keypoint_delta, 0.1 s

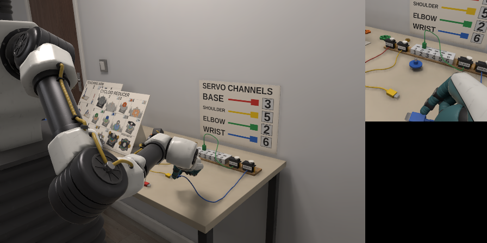R -30 419 851, -37 84 40, 60 -12 79, 4, tips 16 34 125, 15 60 126, 6 45 63, -10 42 57, -22 41 51. Base. Camera 492, -1 27 96, 100 4 0

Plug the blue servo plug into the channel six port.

R520463523538519490527516485t501508498i502491497m500500500r499502499l500500500 B500500500
